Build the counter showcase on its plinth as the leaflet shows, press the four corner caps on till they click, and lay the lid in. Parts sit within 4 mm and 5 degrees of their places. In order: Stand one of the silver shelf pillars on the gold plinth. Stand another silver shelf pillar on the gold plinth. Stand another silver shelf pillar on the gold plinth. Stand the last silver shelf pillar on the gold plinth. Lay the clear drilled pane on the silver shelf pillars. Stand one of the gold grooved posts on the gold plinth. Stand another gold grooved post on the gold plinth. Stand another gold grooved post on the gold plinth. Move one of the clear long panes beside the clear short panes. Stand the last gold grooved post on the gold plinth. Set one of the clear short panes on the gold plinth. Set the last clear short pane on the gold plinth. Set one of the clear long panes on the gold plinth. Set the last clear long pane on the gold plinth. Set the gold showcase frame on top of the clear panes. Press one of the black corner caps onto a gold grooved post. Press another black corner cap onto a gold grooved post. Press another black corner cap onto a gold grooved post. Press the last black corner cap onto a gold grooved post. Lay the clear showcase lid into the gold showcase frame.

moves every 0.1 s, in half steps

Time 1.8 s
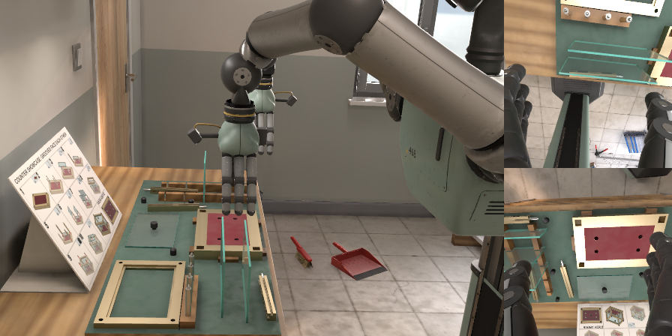C519 R512599602499600500510500401126t500425645i523574647m500574647r477574647e581517626 L501596496500600500490500600126t500576645i523426647m500426647r477426647e537508431

R502498499 L502498499
R502492499 L502492499
R503480497e496480499 L503480497e499484504
R503466497e496466499 L503468497e497470503
R503466497e496466501 L503466497e497468503
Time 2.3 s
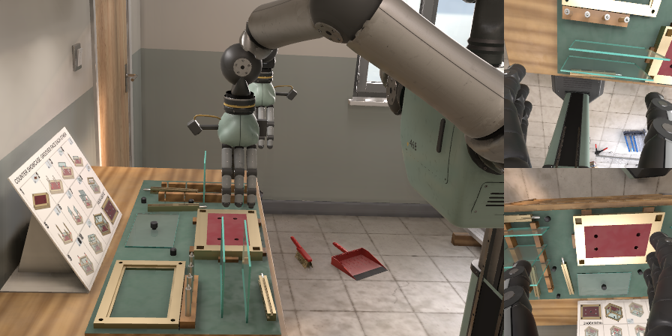C519 R512594601499600500510500401126t500425645i523574647m500574647r477574647e582513625 L501592495500600500490500600126t500576645i523426647m500426647r477426647e537504431

R504478499e496478499 L505478497e498480506
L502492499
hold
hold
R503496497
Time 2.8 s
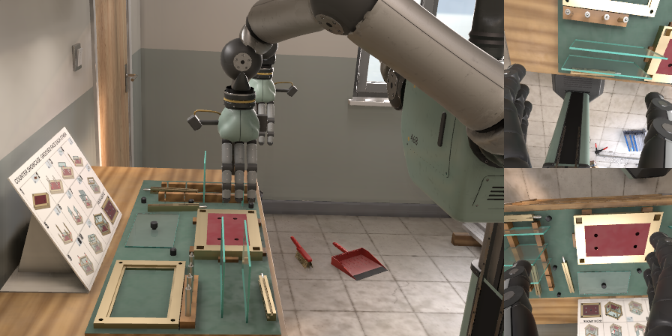C519 R512592602500600500510500401126t500425645i523574647m500574647r477574647e582510625 L501590496501600499490501600126t500576645i523426647m500426647r477426647e537501431

hold
hold
R504498499
R504500501 L502498499
R503500503499500502500
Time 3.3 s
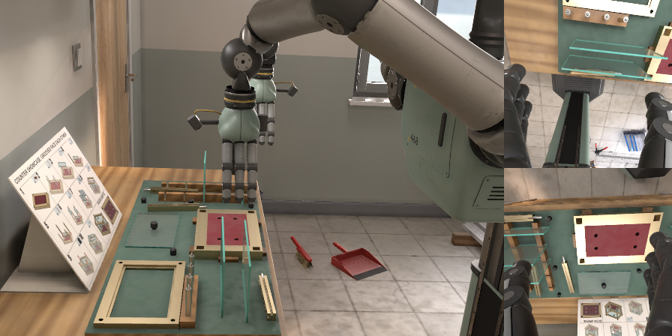C519 R513593602499600500510500401126t500425645i523574647m500574647r477574647e582511626 L501590496500600500490500600126t500576645i523426647m500426647r477426647e537501431

R504500507498502501500
R508500509498502501500e509506505
R508502509497500503500e511506505
R507502510495500503500e512510508
R507504510495500503500e512514508
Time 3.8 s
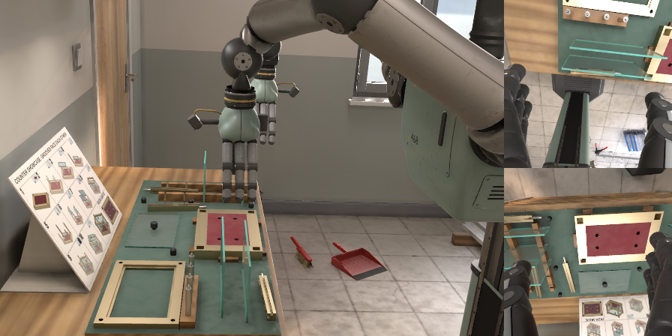C519 R514593605497600496509497401126t500425645i523574647m500574647r477574647e585513628 L502590496500600500490500600126t500576645i523426647m500426647r477426647e537501431

R507506512495502503500e514520510
R507508510493500502500e514520510
R507512510493500504500e516522511
R508514509493498504500e516526511
R508514507493498504500e511532512
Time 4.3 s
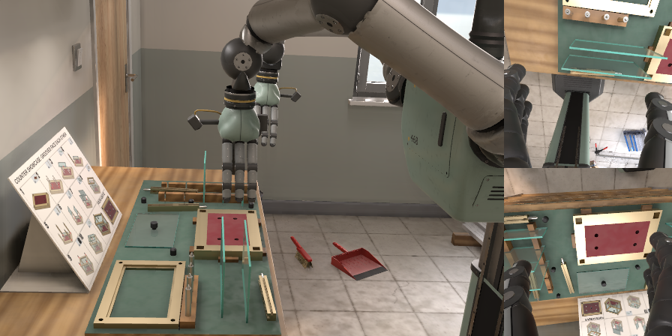C519 R515597608494599489510490401126t500425645i523574647m500574647r477574647e590520631 L501590496500600500490500600126t500576645i523426647m500426647r477426647e537501431

R505516504493498504500e511532512
R502520501491496504500e507534510
R501522496491494504500e503542511
R498522491490492505500e502540509
R495524488490490505500e498540508
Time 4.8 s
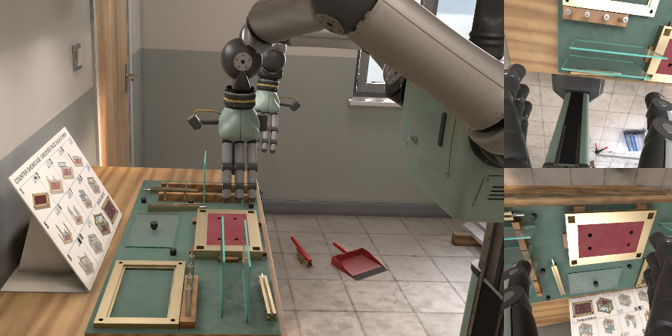C519 R514603608491598480516481403126t500425645i523574647m500574647r477574647e593529633 L501590496501600500490501600126t500576645i523426647m500426647r477426647e537501431

R494524484490490505500e495548509
R490524478490488505500e488546507
R487522473490486505500e480540503
R485522473492484506500e479540502
R480518469494484507500e471540500
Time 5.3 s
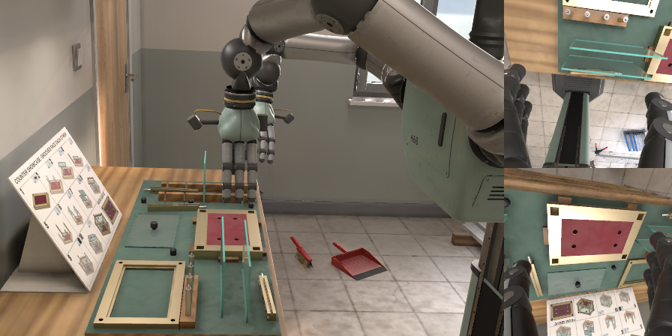C519 R510610601490595470530474408126t500425645i523574647m500574647r477574647e590540635 L501590496500600500490501600126t500576645i523426647m500426647r477426647e537501431

R477516464494482507500e467534499
R476514462494480507500e466530496
R475510464496480507500e464526496
R475508464498478508500e462522493
R473502463500478508500e459512492 Le498498506
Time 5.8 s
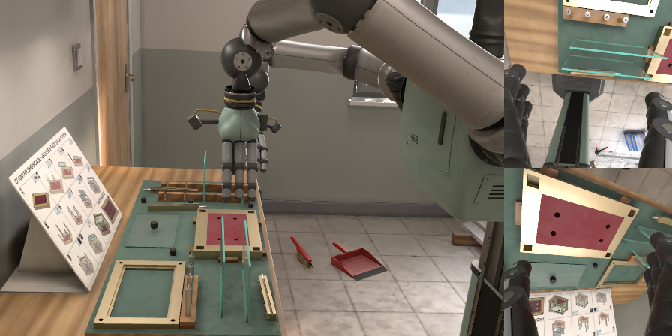C519 R502614592491593464548472417126t500425645i523574647m500574647r477574647e581547634 L501590496500600500490501600126t500576645i523426647m500426647r477426647e537501431

R473500465502478507500e459508492
R469494464504474509500e451502488 Le502502507
R468490468505476510500e456496487
R470488473508478509500e458490488
R475490478508478507500e458484486
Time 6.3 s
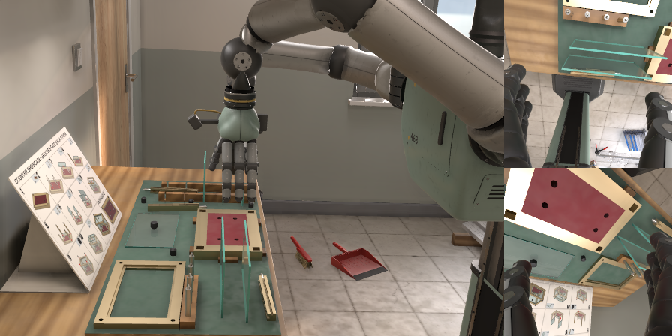C519 R494612584492594466567480429126t500425645i523574647m500574647r477574647e570547631 L501590496500600500490501600126t500576645i523426647m500426647r477426647e537500431

R475488485508480507500e461480484 Le498500506
R478490489511480505500e463476483
R478490496512480503500e460474480
R480490505512482501500e464470481
R482492511513484500500e464466479
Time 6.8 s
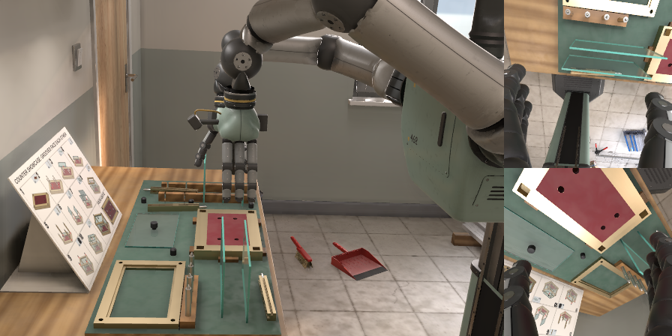C519 R487611583495597475580489441126t500425645i523574647m500574647r477574647e561540626 L501590496500600500490501600126t500576645i523426647m500426647r477426647e537500431

R485492516515486498500e465464477
R485490523515488498500e471466479
R486486527515490498500e473462478
R489484530513492498500e477464479
R491482531513494498500e479468479
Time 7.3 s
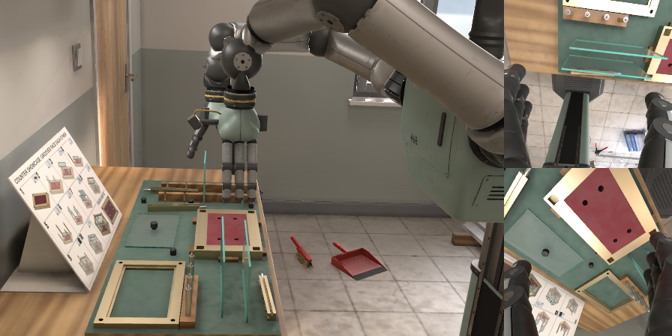C519 R483608591499599487585494448126t500425645i523574647m500574647r477574647e554530621 L501590496500600500490501600126t500576645i523426647m500426647r477426647e537500431

R495482532513496500500e484472483
R495482532513496500500e488470484
R495482530511496499500e488474484
R497482526511498499500e488476484
R498482522508498500500e491480487
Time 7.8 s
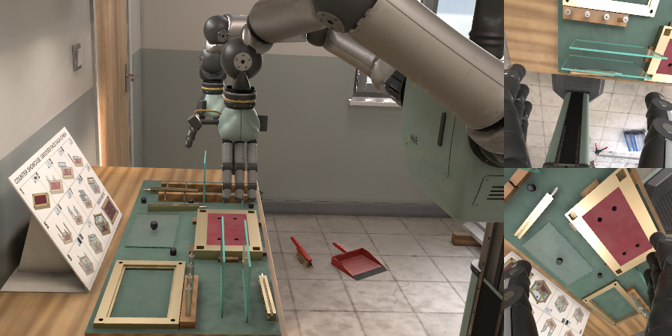C519 R481603600500600497587498451126t500425645i523574647m500574647r477574647e552523618 L501590496500600500490501600126t500576645i523426647m500426647r477426647e537500431

R499484516506498500500e493486490
R500488513504500499500e493488490
R502492507504500501500
R504494501
hold
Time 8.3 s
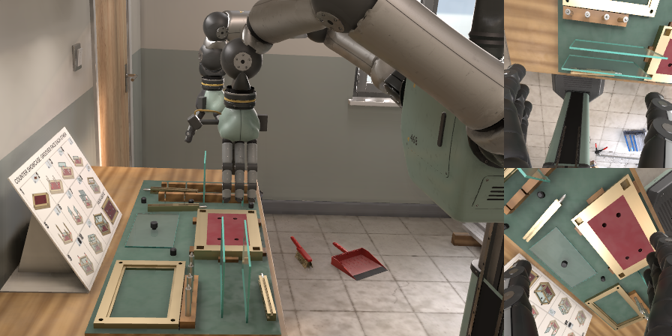C519 R480602603500600500587500451126t500425645i523574647m500574647r477574647e552520617 L501590496500600500490501600126t500576645i523426647m500426647r477426647e537500431

R502498499
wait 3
R503496497
R506494495
hold
hold
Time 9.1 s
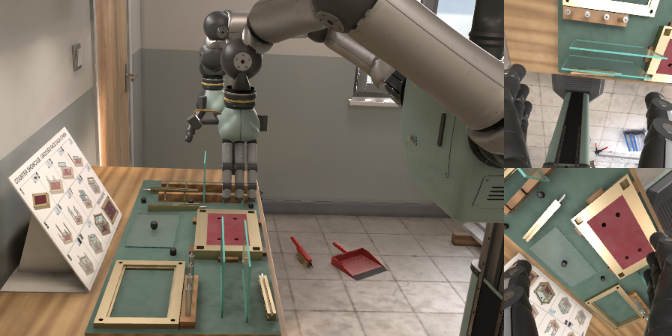C519 R481601603500600500587500451126t500425645i523574647m500574647r477574647e552520617 L501590496500600500490501600126t500576645i523426647m500426647r477426647e537500431

hold
B500499500
B501494500
B502486499
B502478499
B503470498
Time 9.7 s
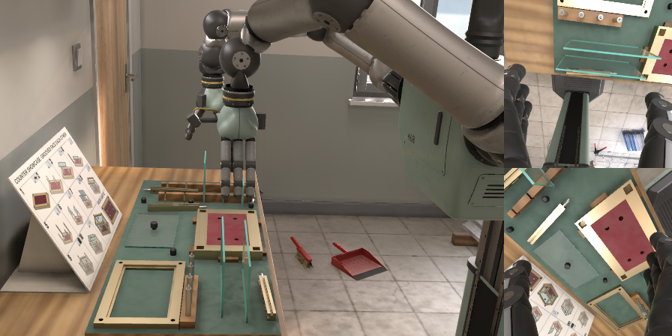C519 R480601607500600500587500451126t500425645i523574647m500574647r477574647e551520622 L500590500500600500491500600126t500576645i523426647m500426647r477426647e536500437

B504463498
B505457497
B505452497
B506448497
B506444497
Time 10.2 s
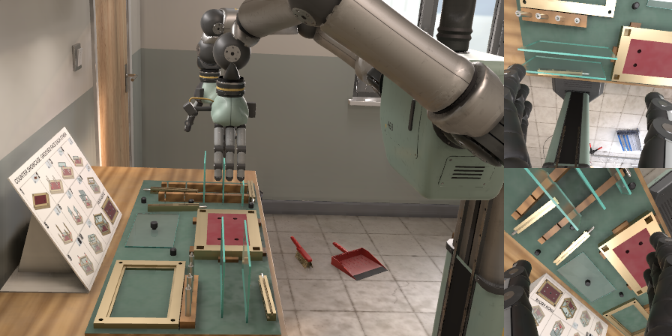C519 R476601633500600500587500450126t500425645i523574647m500574647r477574647e548520647 L495590526500600500492500600126t500576645i523426647m500426647r477426647e530500462

B506442497
B506440497
B507440496
B507442496
B506443497
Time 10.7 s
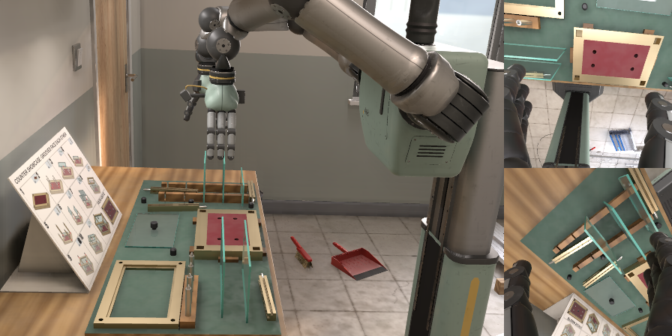C519 R471601668500600500586500449126t500425645i523574647m500574647r477574647e543520680 L489590560500600499493501600126t500576645i523426647m500426647r477426647e523500495

B505447497
B505452497
B505458498
B504463498
B503470498
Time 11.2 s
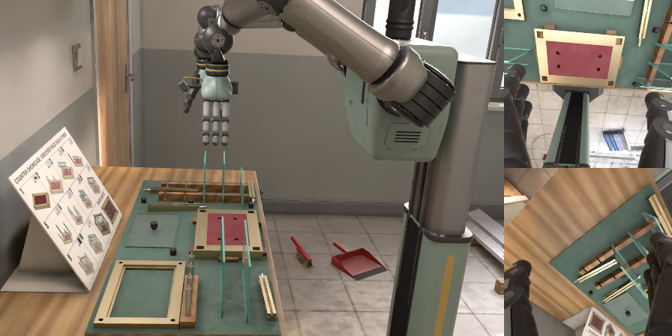C519 R468601694500600500585500448126t500425645i523574647m500574647r477574647e540520706 L485590587500600499494501600126t500576645i523426647m500426647r477426647e518500520

B503477499
B502485499
B501493499
hold
hold
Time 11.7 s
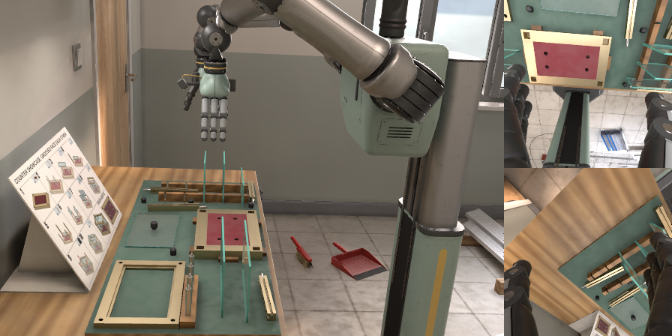C519 R467601702500600500585500448126t500425645i523574647m500574647r477574647e539520713 L483590594500600499494501600126t500576645i523426647m500426647r477426647e517500528

hold
hold
hold
hold
hold
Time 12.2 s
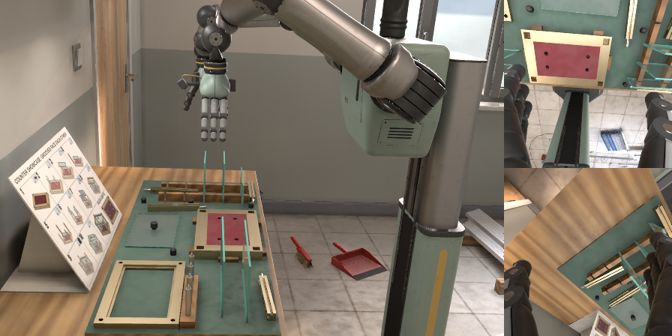C519 R467602702500600500585500448126t500425645i523574647m500574647r477574647e539520713 L483590594500600499494501600126t500576645i523426647m500426647r477426647e517500528

hold
hold
Li500497499r500497499
Li500488494r500488494
Li500482490r500482490
